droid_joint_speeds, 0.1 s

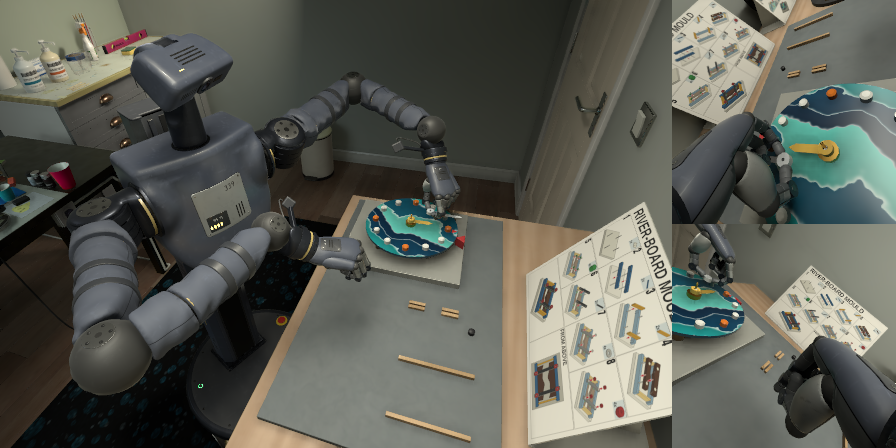R joints 94 21 -92 125 43 -60 75, 432 111 132, 15 26 -95, 68 67 29, 0, tips 21 44 80, 17 47 124, 6 44 74, -10 40 66, -22 39 60. L joints 62 103 -66 113 113 -51 -23, 414 435 89, -5 -8 -100, -88 47 0, 5, tips 18 -32 106, 18 -61 108, 6 -45 63, -11 -43 56, -22 -42 51. Torso joints 636. Base. Camera 816 -304 742, -56 53 -64, 72 69 -5

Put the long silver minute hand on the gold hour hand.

[-0.01, -0.02, -0.01, -0.02, 0.00, 0.00, 0.00, 1.00, 0.000, 0.000, 0.000, 0.000, 0.000, 0.000, 0.000, 0.000, 0.000, 0.000, 0.000, 0.000, 0.000, 0.000, 0.000, 0.34, 0.18, -0.26, 0.66, -0.48, 0.15, 0.89, 1.00, 0.000, 0.000, 0.000, 0.000, 0.000, 0.000, 0.000, 0.000, 0.000, 0.000, 0.000, 0.000, 0.000, 0.000, 0.000, 0.002, 0.000, 0.000, 0.00]
